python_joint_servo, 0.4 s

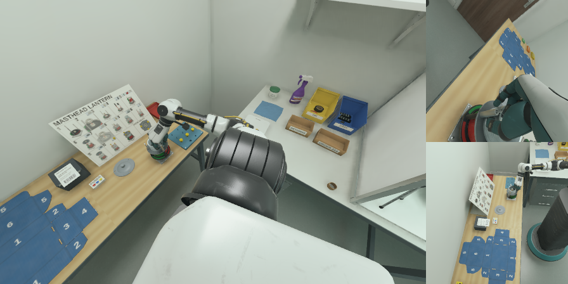R joints 4 48 99 82 -75 -74, 424 -366 941, 22 0 -98, 25 97 5, 12, tips 15 27 125, 15 66 126, 7 43 71, -10 41 62, -22 39 56. Torso joints 460. Base. Head -69 54. Camera 17 -74 1553, 22 -55 -81, -93 -37 0
arm.servo_j([0.065, 0.840, 1.725, 1.439, -1.306, -1.298])
arm.gripper.move(0.012)
arm.move_thumb(0.015, 0.027, 0.125)
arm.move_index(0.015, 0.066, 0.126)
arm.move_middle(0.007, 0.043, 0.071)
arm.move_ring(-0.010, 0.041, 0.062)
arm.move_little(-0.022, 0.039, 0.056)
torso.move(0.460)
base.move(0.000, 0.000, 0.000)
head.move(-1.196, 0.940)

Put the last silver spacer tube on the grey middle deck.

arm.servo_j([0.061, 0.918, 1.787, 1.496, -1.290, -1.227])
arm.move_thumb(0.015, 0.028, 0.125)
arm.move_middle(0.006, 0.043, 0.074)
arm.move_ring(-0.010, 0.040, 0.066)
arm.move_little(-0.022, 0.039, 0.058)
head.move(-1.195, 0.940)
